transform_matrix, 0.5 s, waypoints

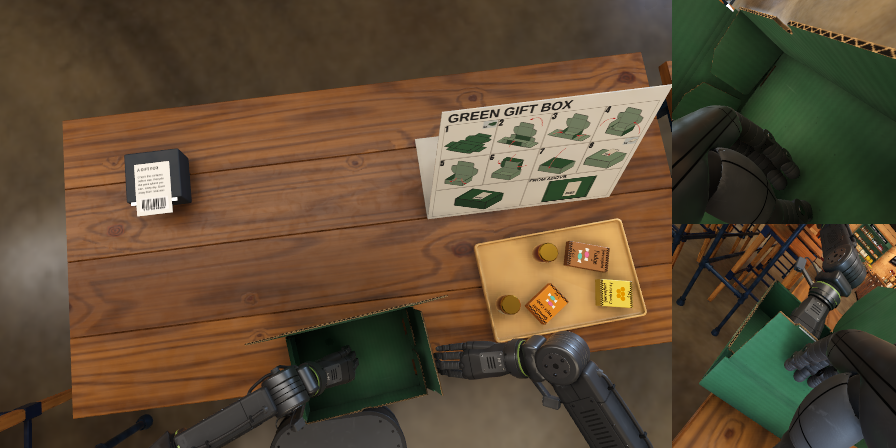R 436 -287 909, 0 14 -99, -2 99 14, 81, tips 13 -11 103, 17 89 104, 3 88 106, -10 90 102, -24 88 86. L 447 -48 796, 12 0 -99, 0 100 0, 17, tips 12 -23 105, 18 -53 105, 4 -52 105, -11 -53 102, -24 -54 92. Base. Camera 588 -64 1851, 16 -2 -99, -13 -99 0
right matrix: -1.000 -0.021 -0.002 0.436 -0.021 0.990 0.142 -0.287 -0.001 0.142 -0.990 0.909; gripper: 0.081; thumb: 0.013 -0.011 0.103; index: 0.017 0.089 0.104; middle: 0.003 0.088 0.106; ring: -0.010 0.090 0.102; little: -0.024 0.088 0.086
left matrix: -0.992 -0.001 0.124 0.447 -0.001 1.000 -0.003 -0.048 -0.124 -0.003 -0.992 0.796; gripper: 0.017; thumb: 0.012 -0.023 0.105; index: 0.018 -0.053 0.105; middle: 0.004 -0.052 0.105; ring: -0.011 -0.053 0.102; little: -0.024 -0.054 0.092
base: 0.000 0.000 0.000

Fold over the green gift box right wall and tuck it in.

right matrix: -0.995 -0.101 -0.006 0.459 -0.101 0.992 0.069 -0.233 -0.001 0.070 -0.998 0.924; thumb: 0.012 -0.011 0.103; index: 0.017 0.090 0.104; middle: 0.003 0.091 0.105
left matrix: -0.993 -0.002 0.122 0.447 -0.002 1.000 0.001 -0.047 -0.122 0.001 -0.993 0.786; gripper: 0.025; thumb: 0.015 -0.023 0.105; index: 0.019 -0.068 0.107; middle: 0.004 -0.053 0.105; ring: -0.011 -0.052 0.102; little: -0.023 -0.055 0.092
